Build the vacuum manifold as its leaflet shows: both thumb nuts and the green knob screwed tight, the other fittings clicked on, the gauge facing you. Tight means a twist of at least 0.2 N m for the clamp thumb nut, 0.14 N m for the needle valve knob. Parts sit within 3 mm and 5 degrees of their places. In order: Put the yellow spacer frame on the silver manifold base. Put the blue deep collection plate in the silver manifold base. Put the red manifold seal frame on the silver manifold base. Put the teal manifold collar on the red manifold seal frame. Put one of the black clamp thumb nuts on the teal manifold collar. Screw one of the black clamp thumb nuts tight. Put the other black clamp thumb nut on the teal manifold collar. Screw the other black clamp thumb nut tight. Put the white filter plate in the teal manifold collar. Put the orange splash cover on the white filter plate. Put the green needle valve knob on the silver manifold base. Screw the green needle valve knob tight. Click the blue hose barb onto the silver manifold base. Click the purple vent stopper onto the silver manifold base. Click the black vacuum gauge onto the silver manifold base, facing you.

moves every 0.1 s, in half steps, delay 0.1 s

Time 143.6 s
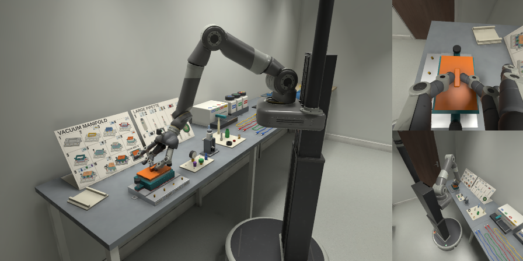C520 R448640519454571447424499564008t500482675i530606671m500514678r470600674e517499547

R500506500
hold
R502502500
hold
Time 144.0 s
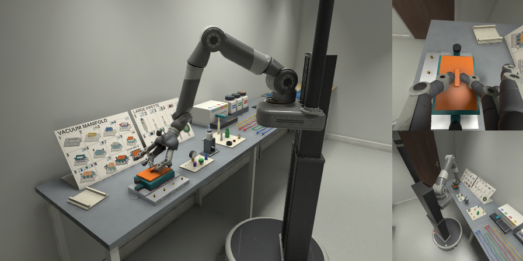C520 R448641519454571447424498564008t500482675i530606671m500514678r470600674e516501547

R500500500
Rt500510496i500501499m500485493
R500500500t500503499m500495498
R500502500t500499500i500501500m500501500
R500502500498498500500t500498500m500502500
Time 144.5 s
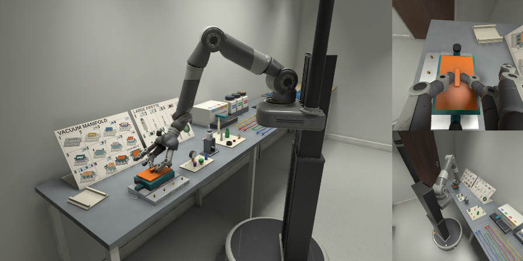C520 R448642519454571447424498564010t500482675i530603673m500515678r470600674e516501547

Rt500497500m500503500
R502500502500500500500t500496500m500503500
Rt500494500i500510493m500506500r500512493
Rt500496500i500514490r500518488
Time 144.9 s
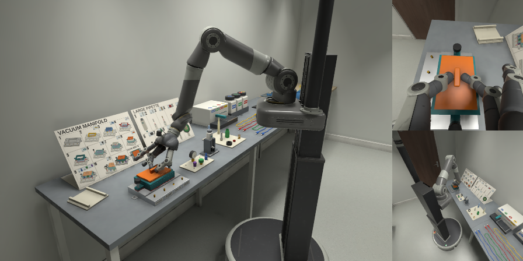C520 R448642519454570446423499564017t500478675i530606671m500518678r470601674e515501548

R500500500i500512491r500516488
R500498500t500496500i500509492m500505500r500509492
R500492500t500492501i500505495m500508500r500508493
R500482500t500493501i500505496r500507494
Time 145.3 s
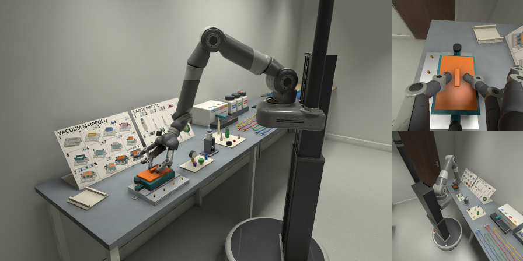C520 R448641519454571446423499564027t500473675i530618663m500524678r470614666e516501548

R500464500r500506495
R500448500t500498500e527460497
R500438500i500504496e533454496
R500434498r500505495e535452501
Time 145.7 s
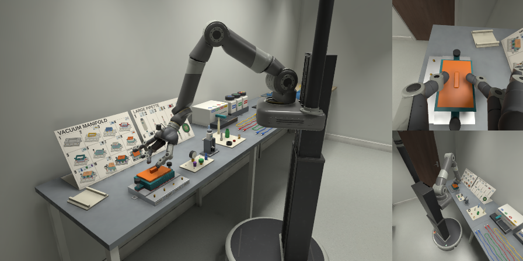C520 R448633519454570446423499564039t500468676i530622660m500530678r470616664e519495548

R498442502i500504497
R500454502
R500470500i500503497r500506495
R500480498r500506495
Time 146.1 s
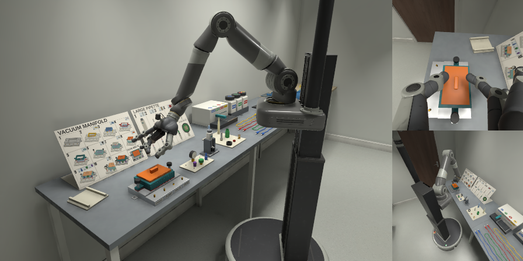C520 R448621519454570446423499564039t500468676i530624657m500530678r470616664e526486548

R500490500
Rr500505496
Rr500505496
Rr500505496
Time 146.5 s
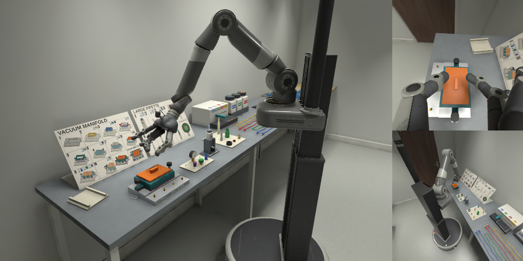C520 R448619519454571446423499564039t500468676i530625657m500530678r470621660e528484549

hold
R500500502
R495502507504502503500
R491504517506504503500
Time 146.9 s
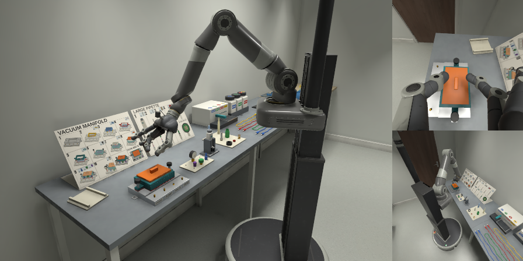C520 R448619520454571446423498564039t500468676i530625657m500530678r470624657e528484549

R487506526509506504500
R481506535513510505500
R480508543515512505500
R480508553519512506500
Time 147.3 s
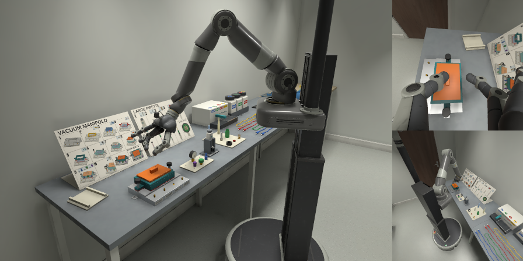C520 R444621526449573455427491568039t500468676i530625657m500530678r470624657e528485547

R480508563523514506500
R480508572526516505500e505500485
R485508579528518503500e505500487
R489506588530518502500e505498483
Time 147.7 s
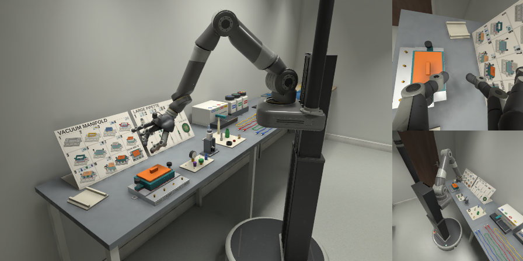C520 R440623541442577474435476572039t500468676i530625657m500530678r470624657e528485545

R498504593533520500500e504498478
R508504597533520496500e505500476
R516502597532520492500e507500475
R524498596533522488500e507500473
